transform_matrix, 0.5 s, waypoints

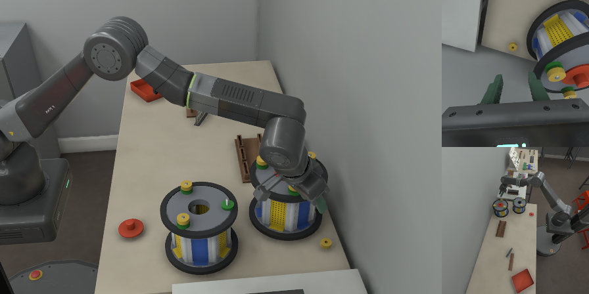R 794 -227 179, 41 23 -88, -48 88 0, 44. Base. Camera 545 -994 903, 5 81 -59, 100 -7 -2
matrix: -0.775 -0.483 0.409 0.794 -0.426 0.876 0.226 -0.227 -0.467 0.001 -0.884 0.179; gripper: 0.044
base: 0.000 0.000 0.000

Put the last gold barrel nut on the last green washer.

matrix: -0.550 -0.759 0.350 0.834 -0.639 0.651 0.408 -0.224 -0.537 0.001 -0.843 0.169
